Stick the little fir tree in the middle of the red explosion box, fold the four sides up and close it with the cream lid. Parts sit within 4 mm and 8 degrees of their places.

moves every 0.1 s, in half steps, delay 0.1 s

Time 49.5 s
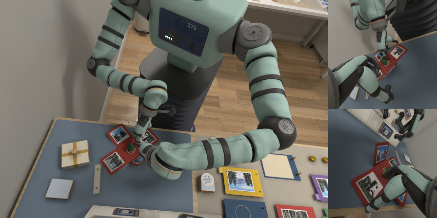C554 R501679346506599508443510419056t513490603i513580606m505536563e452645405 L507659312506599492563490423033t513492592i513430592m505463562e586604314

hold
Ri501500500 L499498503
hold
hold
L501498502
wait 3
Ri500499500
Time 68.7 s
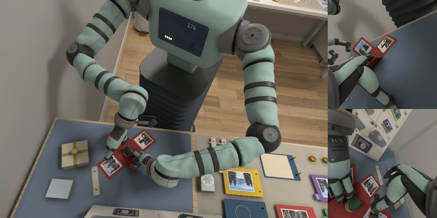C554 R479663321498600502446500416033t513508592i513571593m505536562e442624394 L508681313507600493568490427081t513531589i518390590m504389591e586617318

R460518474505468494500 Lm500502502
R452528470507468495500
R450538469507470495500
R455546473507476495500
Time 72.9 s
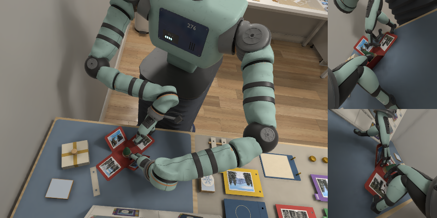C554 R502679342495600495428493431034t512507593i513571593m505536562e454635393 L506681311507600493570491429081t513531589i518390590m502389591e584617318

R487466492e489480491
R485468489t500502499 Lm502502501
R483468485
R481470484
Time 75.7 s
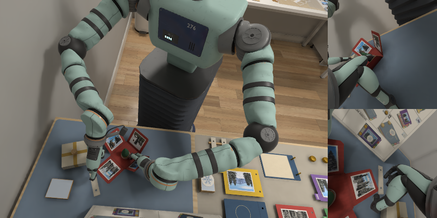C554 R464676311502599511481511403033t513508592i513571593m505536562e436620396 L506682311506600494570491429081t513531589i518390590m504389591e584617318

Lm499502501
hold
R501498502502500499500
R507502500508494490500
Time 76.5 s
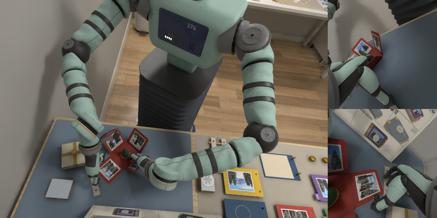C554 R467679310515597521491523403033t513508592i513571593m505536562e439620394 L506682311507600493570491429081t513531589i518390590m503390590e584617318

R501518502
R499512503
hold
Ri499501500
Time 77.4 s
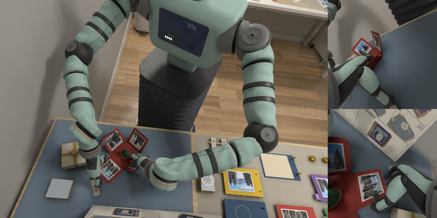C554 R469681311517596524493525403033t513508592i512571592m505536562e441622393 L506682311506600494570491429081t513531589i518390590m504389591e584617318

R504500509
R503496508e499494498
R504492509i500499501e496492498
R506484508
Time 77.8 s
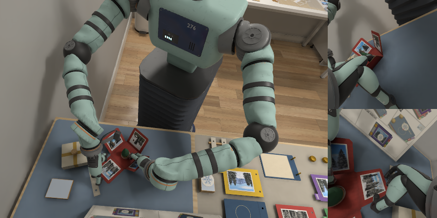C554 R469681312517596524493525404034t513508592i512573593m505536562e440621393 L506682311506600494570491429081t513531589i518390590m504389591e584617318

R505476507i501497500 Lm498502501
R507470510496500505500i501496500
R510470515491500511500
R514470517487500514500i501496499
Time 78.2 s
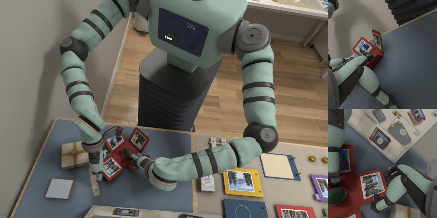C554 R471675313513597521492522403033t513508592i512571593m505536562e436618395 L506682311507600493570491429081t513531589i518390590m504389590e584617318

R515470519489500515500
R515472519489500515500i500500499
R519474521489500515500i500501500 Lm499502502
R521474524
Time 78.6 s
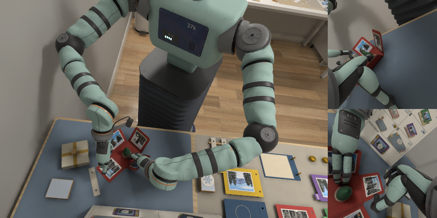C554 R474669317502599511490511401032t513508592i513570592m505536562e433617397 L506682311507600493570491429081t513531589i518390590m503389590e584617318

R521474527
R514484520500500500500
hold
hold
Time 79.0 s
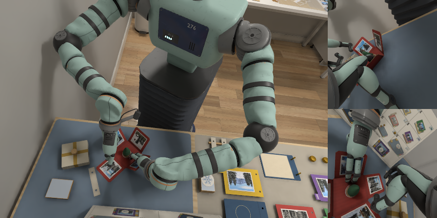C554 R477666321501599510490510401033t513508592i513570592m505536562e432616397 L506682311507600493570491429081t513531589i518390590m503389591e584617318

Lm499503502
R500498500502500499500
R492504491504500495500
R482512481508500490500
R472528471511500485500
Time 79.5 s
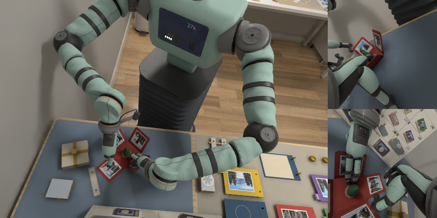C554 R476668319503599513490513401033t513508592i513570592m505536562e433616397 L506682311507600493570491429081t513531589i518390590m503389591e584617318

R466544465514500481500
R468546468512502482500 Lm500503502
R475542474510502486500
R485534486
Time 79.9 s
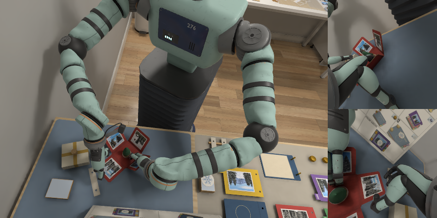C554 R470676313515596522492523403033t513508592i513570592m505536562e437619394 L506682311507600493570491429081t513531589i518390590m503389591e584617318

R496522498
R499510503500500500500
hold
hold
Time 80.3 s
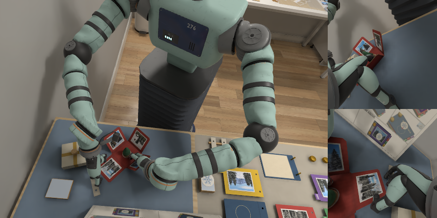C554 R468681311518595524492526404032t513508592i513570592m505536562e441621393 L506682311507600493570491429081t513531589i518390590m504389591e584617318

R507500510
R511500516i499501501
R510500515
R506498508500500500500
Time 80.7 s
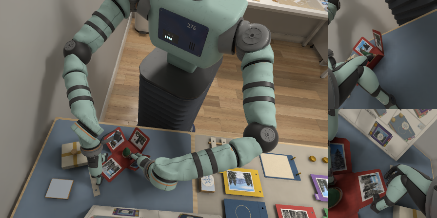C554 R470681312518595524492526404033t513508592i513570592m505536562e440621394 L506682311507600494570491429081t513531589i518390590m504389591e584617318

R505496507i500500501 Lm499503501
R506492508
R506484508
R506476508i501498500
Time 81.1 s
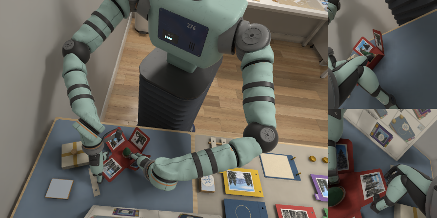C554 R470680313518595524492525404034t513508592i512573593m505536562e438621394 L506682311507600494570491429081t513531589i518390590m504390590e584617318

R510470510495500506500i501497499
R511468512491500511500i501496499
R513470515489500515500 Lm498501502
R514470517489500515500i500499500
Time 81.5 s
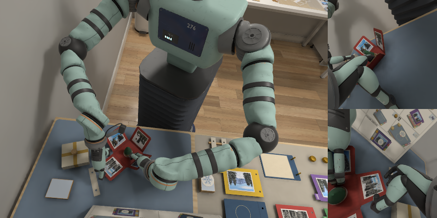C554 R472674315512597519490520403033t513508592i513570592m505536562e435618396 L506682311507600493570491429081t513531589i518390590m503390590e584617318

R516472520489502515500i500501500
R518474522489502515500
R520474525494500509500e491486501
R523476526
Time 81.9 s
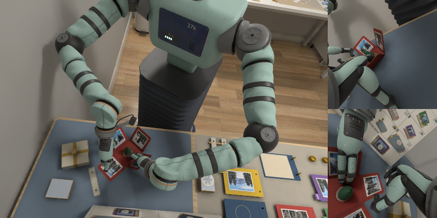C554 R476669319501599510488510401033t513508592i513570592m505536562e432616397 L506682311506600494570491429081t513531589i518390590m503390591e584617318

R514484517
Lm499501501
hold
R499498503
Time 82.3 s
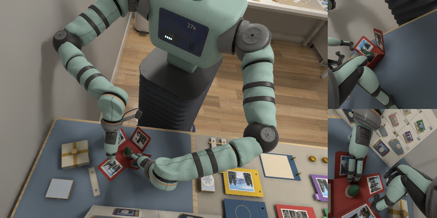C554 R478666321501599510488510401033t513508592i513571592m505536562e432615397 L506682311506600494570491429081t513531589i518390590m503390591e584617318

R498498501
R492504491504500495500 Lm499501501
R482514481508500490500
R472530473511500485500
R466544465514500481500
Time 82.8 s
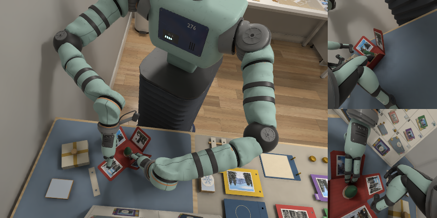C554 R475669318506599515489515402033t513508592i513571592m505536562e434616396 L506681311506600493570491429081t513531589i518390590m503390591e584617318

R467546467512500482500
R475542474510498486500
R485532486504500492500
R496522498 Lm499500501
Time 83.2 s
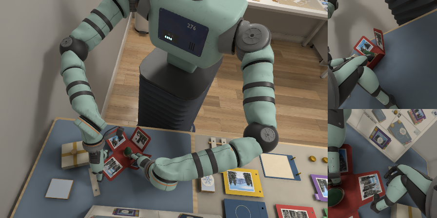C554 R470679312518595524492526404033t513508592i513571592m505536562e439620393 L506682311506600494570491429081t513531589i518390590m504390591e584617318

R499510503
hold
R499500503
hold
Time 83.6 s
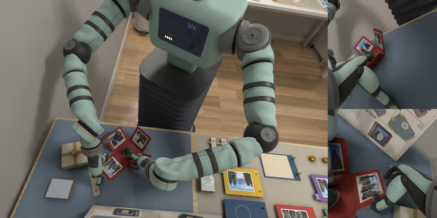C554 R469681311518595523491525404033t513508592i513570592m505536562e440621393 L506681311506600493570491429081t513531589i518390590m503389591e584617318

R501500504
R505500511i499501501
R509500516
R506500515
R505498511 Lm500501500
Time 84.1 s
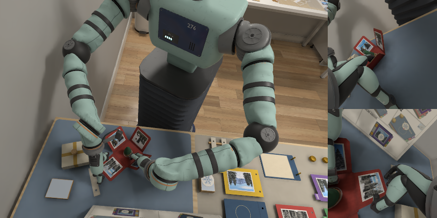C554 R471681313518596523491525404033t513508592i512571592m505536562e438621395 L506681311506600494570491429081t513531589i518390590m503389591e584617318

R503496508i500500501
R505492507i500499501
R505482507i500498501 Lm499501501
R506474508
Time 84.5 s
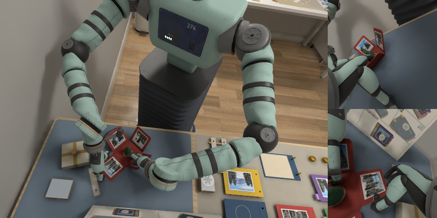C554 R471680314518596523491525404034t513508592i512573593m505536562e437620395 L506682311507600494570491429081t513531589i518390590m504389590e584617318

R508472512496500505500i501496500
R511470512491500511500
R515468514489500515500 Lm498502502
R515470519489500515500
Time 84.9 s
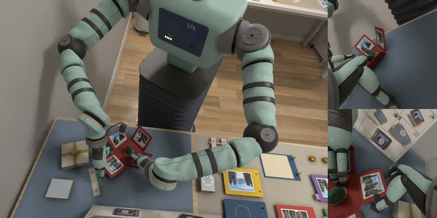C554 R473674316513597519489520403033t513508592i513570593m505536562e434618396 L506682311507600493570491429081t513531589i518390590m504388590e584617318

R518472519489500515500i500500499 Lm498503502
R518474519490502514500i500501499
R521474524494502509500
R524476527 Lm499503502
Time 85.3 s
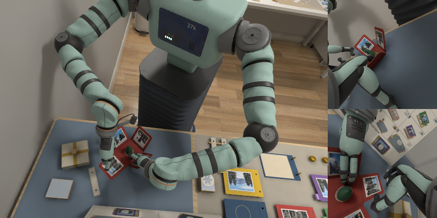C554 R476669320502599511487511401032t513508592i513570592m505536562e432616397 L506682311507600493570491429081t513531589i518390590m503388590e584617318

R515484519
Lm499504502
hold
hold
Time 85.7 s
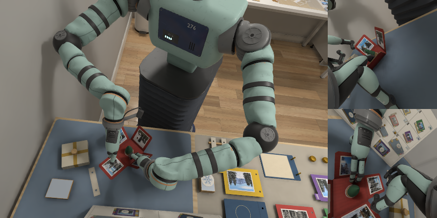C554 R479666322501599510487510401033t513508592i513570592m505536562e432615397 L506682311507600493570491429081t513531589i518390590m503389590e584617318

R490504492504498495500
R480514482508498490500
R471530472511500485500
R466544465514500481500
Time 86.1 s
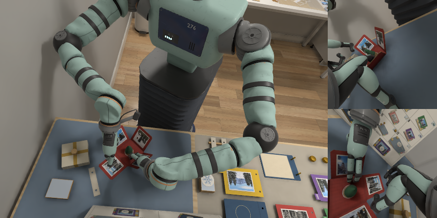C554 R476669320506599515488515402033t513508592i513570592m505536562e433617397 L506682311507600493570491429081t513531589i518390590m503389590e584617318

R468546468512500482500
R474542477510500486500 Lm499504503
R486532487504500492500
R496522498
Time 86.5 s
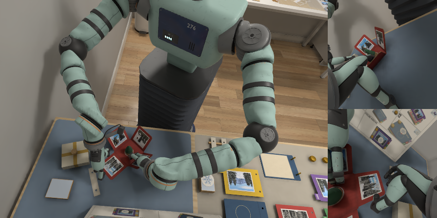C554 R470679313519595524491526404033t513508592i513570592m505536562e438620394 L506682311507600493570491429081t513531589i518390590m503389591e584617318

R500510500
R501502502
hold
Ri500501501
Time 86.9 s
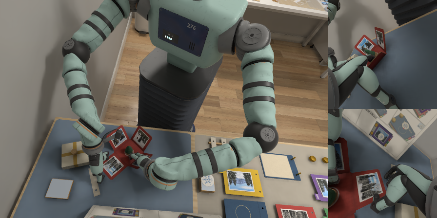C554 R470681313519595523491525404032t513508592i513570592m505536562e439621394 L506681311507600493570491429081t513531589i518390590m503389591e584617318

hold
R506498508503502501500
R510500515
R509500513i500501501
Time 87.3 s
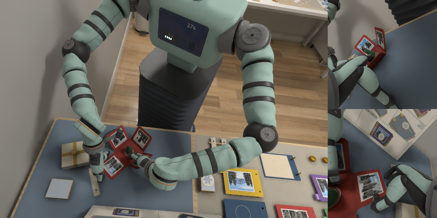C554 R471681314519595524490526404033t513508592i513570592m505536562e438621395 L506682311506600494570491429081t513531589i518390590m503389591e584617318

R507500510
R505496507
R505492507
R505484507 Lm499504502
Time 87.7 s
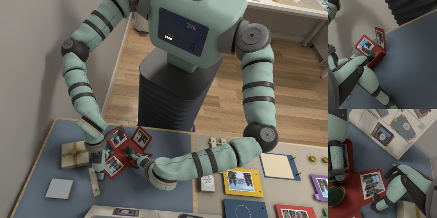C554 R472680315519595524490526404034t513508592i512573593m505536562e437621395 L506682311506600494570491429081t513531589i518390590m504389591e584617318

R507476507500500500500i501497500
R510470510495500506500i501496500
R514468513491500511500e487480502
R516468516490500514500i501495499
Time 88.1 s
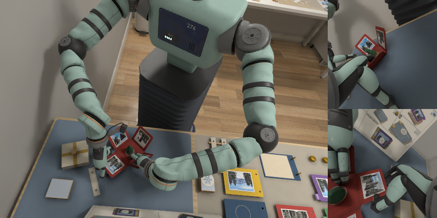C554 R473675316514597520488522403034t513508592i512572593m505536562e435618396 L506681311506600494570491429081t513531589i518390590m504390591e584617318

R517470517489500515500i501497499
R518472519489500515500i500500499
R518474519490502514500i500501500 Lm499502501
R521474524494500509500
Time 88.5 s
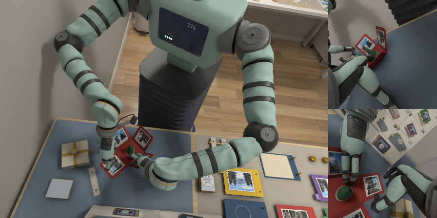C554 R477669320503599511486512402032t513508592i513570592m505536562e433615397 L506681311507600494570491429081t513531589i518390590m503390591e584617318

R523474526
R514484517i500501500
R506494508
hold
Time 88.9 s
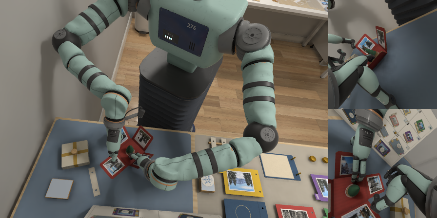C554 R480666323502599511486511402033t513508592i513570592m505536562e432614397 L506682311507600493570491429081t513531589i518390590m503390591e584617318

Lm499502502
R497498499
R490504492504500495500 L500494500m499501502
R480514482508502490500 L501490502
R471530472511502485500 L509492506499496498500
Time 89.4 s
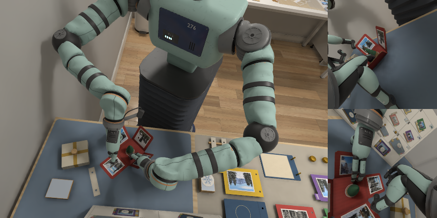C554 R478667322504599513486513402033t513508592i513571592m505536562e432615397 L506681311507600493570490429081t513531589i518390590m503391592e584616318

R464542466512500482500 L516496509499494498500m501499499
R468544468510500483500 L511502509
R473542475510500486500 L505506504
R484534487504500492500 Lm500499499
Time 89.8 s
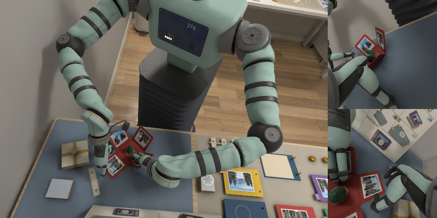C554 R472677315517596522488525404033t513508592i513571592m505536562e437619394 L508681312508599493572490431081t513531589i518390590m503390591e587616318

R496522498
R499510503
hold
R499500503500500500500
